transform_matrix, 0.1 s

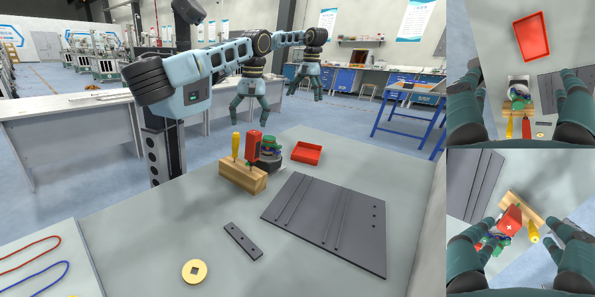R 430 -159 269, 0 0 -100, -92 -39 0, 74, tips 19 -45 131, 19 45 131, -19 45 131, -19 -45 131. L 538 206 300, 0 0 -100, 94 -34 0, 112, tips 19 66 131, 19 -66 131, -19 -66 131, -19 66 131. Base. Camera 656 -750 476, -42 79 -44, 88 48 2
right matrix: 0.391 -0.920 -0.004 0.430 -0.920 -0.391 0.001 -0.159 -0.003 0.003 -1.000 0.269; gripper: 0.074; thumb: 0.019 -0.045 0.131; index: 0.019 0.045 0.131; middle: -0.019 0.045 0.131; ring: -0.019 -0.045 0.131
left matrix: 0.337 0.941 -0.003 0.538 0.941 -0.337 0.002 0.206 0.001 -0.004 -1.000 0.300; gripper: 0.112; thumb: 0.019 0.066 0.131; index: 0.019 -0.066 0.131; middle: -0.019 -0.066 0.131; ring: -0.019 0.066 0.131
base: 0.000 0.000 0.000

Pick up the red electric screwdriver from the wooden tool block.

right matrix: 0.391 -0.920 -0.003 0.429 -0.920 -0.391 0.003 -0.159 -0.004 0.002 -1.000 0.269; thumb: 0.019 -0.046 0.131; index: 0.019 0.045 0.132; middle: -0.019 0.045 0.132; ring: -0.019 -0.045 0.132
left matrix: 0.337 0.941 -0.002 0.537 0.941 -0.337 0.004 0.206 0.003 -0.004 -1.000 0.301
base: 0.013 0.002 0.041
